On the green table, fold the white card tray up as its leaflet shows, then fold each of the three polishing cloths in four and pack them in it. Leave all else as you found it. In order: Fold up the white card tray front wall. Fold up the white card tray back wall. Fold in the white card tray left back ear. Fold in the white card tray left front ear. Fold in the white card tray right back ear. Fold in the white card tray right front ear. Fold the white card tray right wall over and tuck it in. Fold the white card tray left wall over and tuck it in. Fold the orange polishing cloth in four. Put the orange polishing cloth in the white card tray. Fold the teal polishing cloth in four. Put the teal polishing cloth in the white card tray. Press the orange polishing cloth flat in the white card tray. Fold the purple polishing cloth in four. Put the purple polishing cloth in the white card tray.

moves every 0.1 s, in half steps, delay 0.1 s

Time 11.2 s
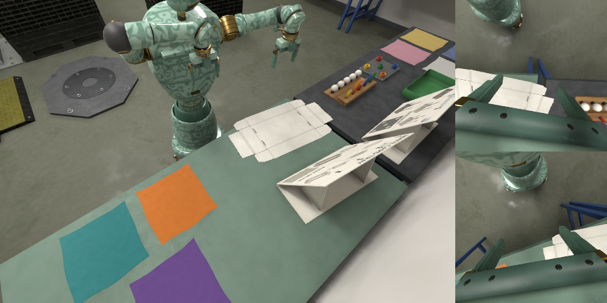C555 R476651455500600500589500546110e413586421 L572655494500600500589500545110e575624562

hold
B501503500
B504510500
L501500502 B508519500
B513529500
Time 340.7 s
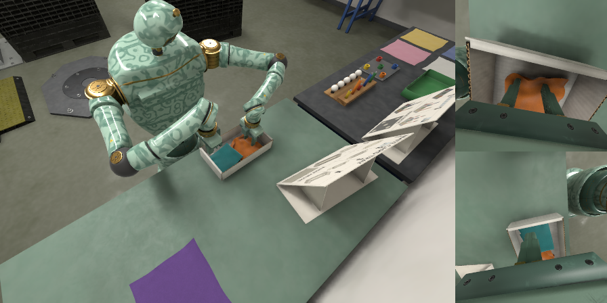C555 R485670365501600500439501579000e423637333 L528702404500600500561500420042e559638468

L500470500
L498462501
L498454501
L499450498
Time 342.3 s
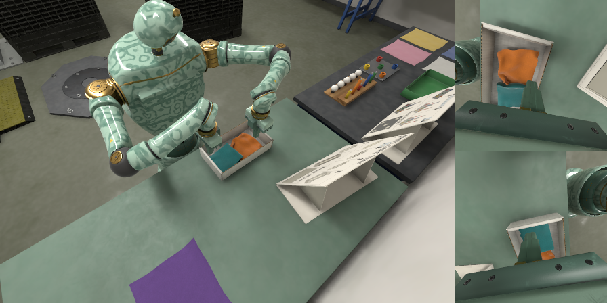C555 R485670365501600500439501579000e423637333 L532672388500600500561500421000e556621455

hold
L499498498
hold
hold
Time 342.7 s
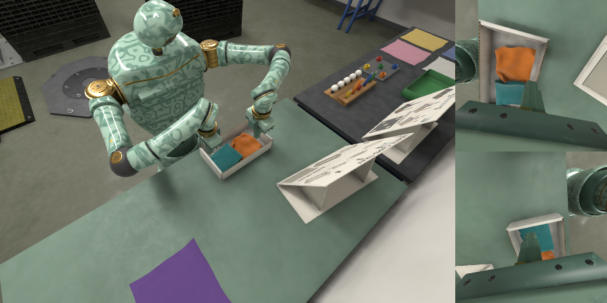C555 R485670366501600500439501579000e423637333 L532670386500600500561500421000e556620454

hold
B500495500
B500485500
R497498499500500500500 B500474499
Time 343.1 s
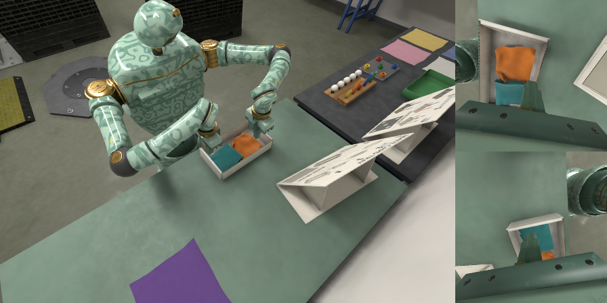C555 R485670365501600500439501579000e422637332 L532670385500600500561500421000e555620453

B500465498
B500456499
R497500499 B500448499
B500442498
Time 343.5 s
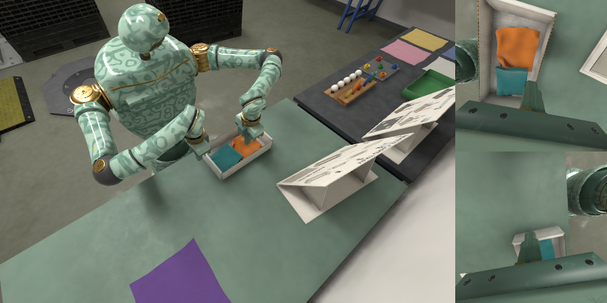C555 R473670356501600500439501579000e411636324 L520670376500600500561500421000e544620444

L497498499 B500437498
B500434498
B500434498
B500435498
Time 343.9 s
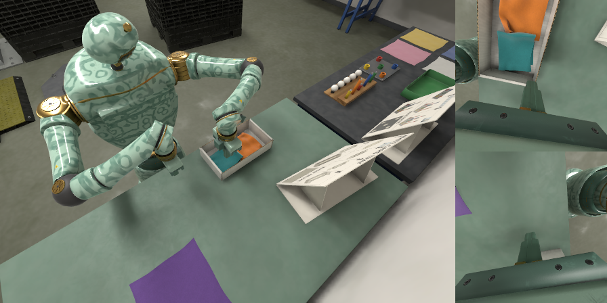C555 R451670339501600500440501580000e389636307 L498670359500600500560500420000e522620427

B501436498
B501441498
B500447499
B500454499
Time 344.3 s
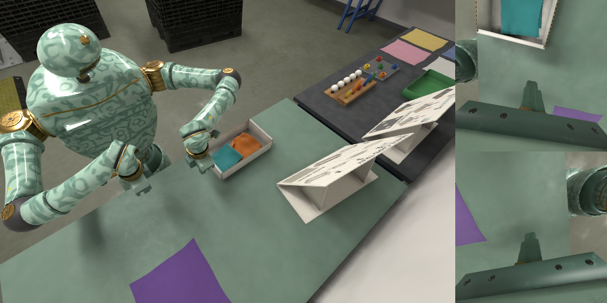C555 R428670322501600500440501580000e366636290 L476670341500600500560500420000e501620409

B500462499
B500473499
B500483499
hold
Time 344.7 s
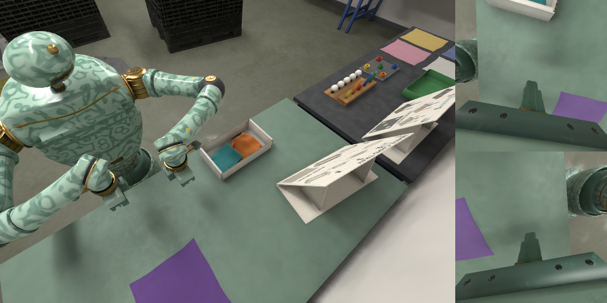C555 R415670312501600500440501580000e353637281 L462670331501600500560500420000e487620399

hold
hold
hold
hold
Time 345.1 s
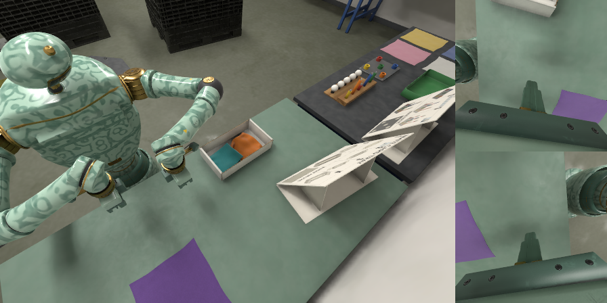C555 R414670311501600500440501580000e351637280 L461670330500600500560500420000e486620398

hold
R500500500 L500500500
R502502489 L501502490499500498500
R507506474499500498500 L502506477
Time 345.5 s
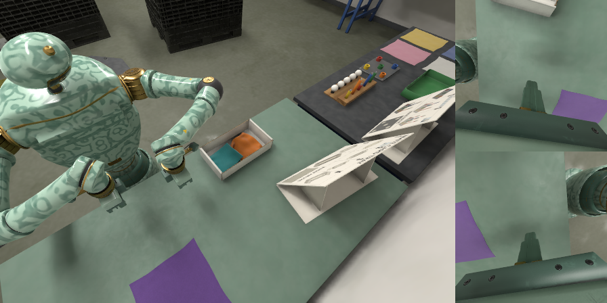C555 R414670311501600500440501580000e351637280 L461670330500600500560500420000e486620398

R512510459496500498500 L503510463496500498500
R516512447495500496500 L505512452493500497500
R519514436494500494500 L507514444492500495500
R522516429492498495500e493518500 L507518436494498494500
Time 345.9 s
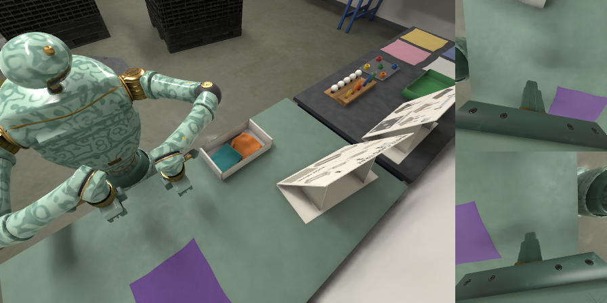C555 R416672303502600498440503580000e350639279 L462672323502600497559497420000e484622392

R522518427492498495500 L506518435494498494500
R522518427491500494500 L506518435491500494500
R522516427491500494500 L506516435491500494500
R524516426491500494500 L508518434491500494500
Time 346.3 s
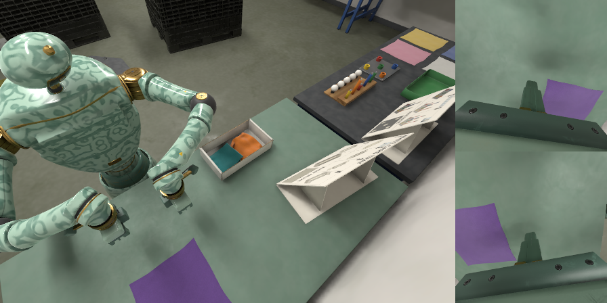C555 R421676287505600493440509580000e350644280 L464677309506600493560491420000e480626382

R524516426491500494500 L508518434491498494500
R523516428492500495500 L507518436491498494500
R523516428491498494500 L506516435491500494500
R523518428491498494500 L508520438492500495500
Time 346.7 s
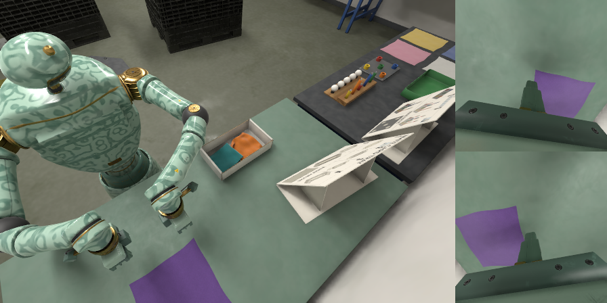C555 R426680271508599489440514579000e353649282 L465681294509599488560485421000e473630372

R522524434493500493500 L507530448492500495500
R520532445494500494500e521518518 L509540461
R517548463e517526520 L507552474496500498500
R512562478 L508560486
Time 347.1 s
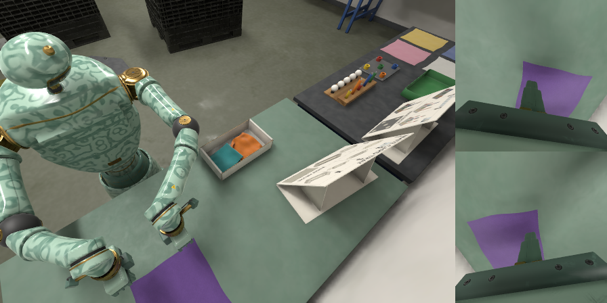C555 R431686257512598485440519578000e357651286 L467687283512598485559481422000e465634364

R507562489 L506554494
R504552495 L503544498
R503540501 L500534500
R501528502 L497524499
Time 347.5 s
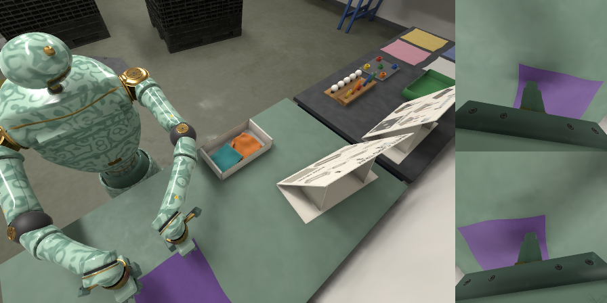C555 R432699253512598484440520578000e359656289 L468699281512598484560480422000e463641362

L498512501
R498502501
hold
hold
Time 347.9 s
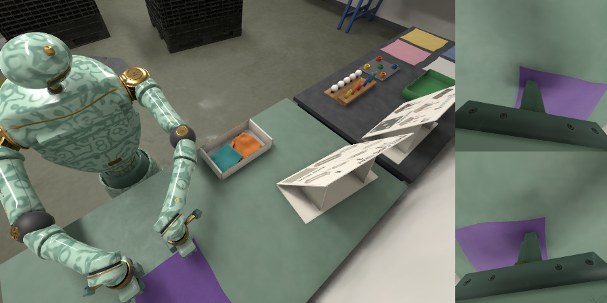C555 R432703253513598484440521578000e359658289 L468703281512598484559479422000e462643362

hold
R500500500 L500500500
R500502500 L500502500
hold
R500502500 L500502500
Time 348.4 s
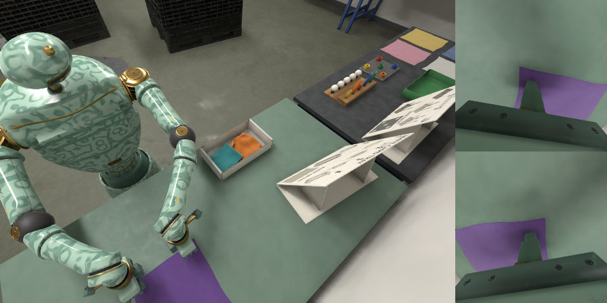C555 R432703253513598484440521578000e359658289 L468703281512598483559479422000e462643362

L500502500
R500502500
L501504502
R499502503 L499502503
R497502507 L496502505
